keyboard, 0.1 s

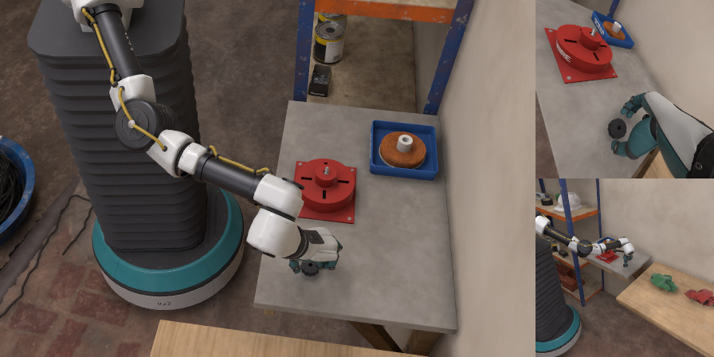R 102 989 601, 0 100 1, 89 -1 46, 53, tips 15 13 124, 24 80 125, 7 81 125, -10 40 66, -21 39 59. Base. Camera 1884, 1 77 64, 100 -1 0

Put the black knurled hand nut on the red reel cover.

> f5 x1
